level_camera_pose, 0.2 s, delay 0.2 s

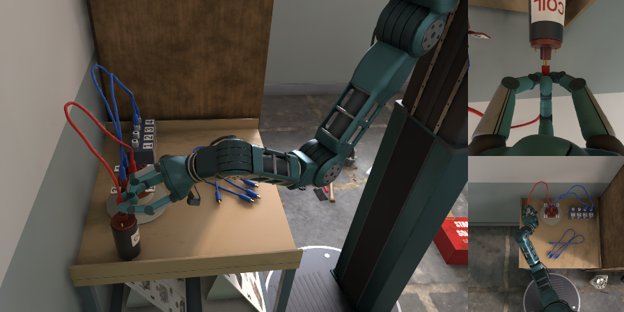R -191 544 539, -89 35 -28, 11 -45 -89, 10, tips 0 -13 153, 11 6 154, 12 -7 130. Base. Camera 705, 3 62 79, 100 -5 0
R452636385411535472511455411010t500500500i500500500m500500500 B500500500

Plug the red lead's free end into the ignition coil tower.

R452638385411536472510455411003t500505499i495497495
